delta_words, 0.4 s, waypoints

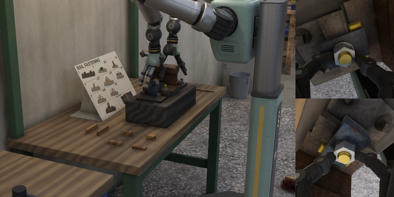R 120 552 2250, -6 98 -16, 97 10 24, 27, tips 0 -23 144, 23 89 140, 0 21 145, -23 78 145. L 45 554 2089, 7 98 17, 74 -16 66, 29, tips 0 24 145, 23 -83 142, 0 -23 146, -23 -84 142. Base. Camera 752, 0 30 95, 100 0 0

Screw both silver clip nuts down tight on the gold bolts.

R left 1 down 1 near 1 tipnear 3 cw 38 tipright 6 open 1t500499500i500500500m500501500r500500500 L left 1 away 2 tipaway 3 cw 38 tipleft 6 open 1t500501500i500501501m500499500r500501500 B500500500
